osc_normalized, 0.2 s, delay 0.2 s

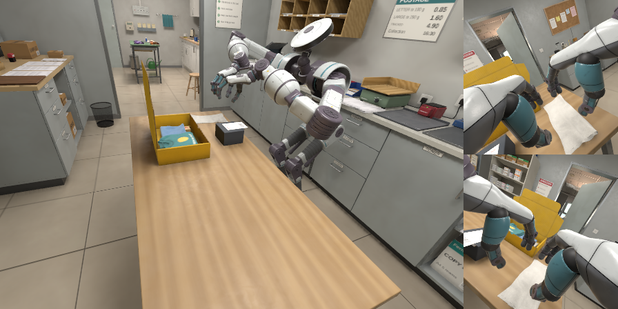R 684 -64 160, 26 23 -94, 93 19 31, 64, tips 21 16 153, 30 100 155, 6 101 155. L 688 21 160, 26 -23 -94, -93 20 -31, 65, tips 21 -15 153, 30 -100 155, 6 -101 155. Base. Camera 1180 1159 525, -38 -77 -52, -91 40 7

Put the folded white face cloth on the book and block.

[0.000, 0.000, 0.000, 0.000, 0.000, 0.000, -0.08, 0.000, 0.000, 0.000, 0.000, 0.000, 0.000, 0.000, 0.000, 0.000, 0.000, 0.000, 0.000, 0.000, 0.000, 0.000, -0.09, 0.000, 0.000, 0.000, 0.000, 0.000, 0.000, 0.000, 0.000, 0.000, 0.000, -0.052, 0.000]
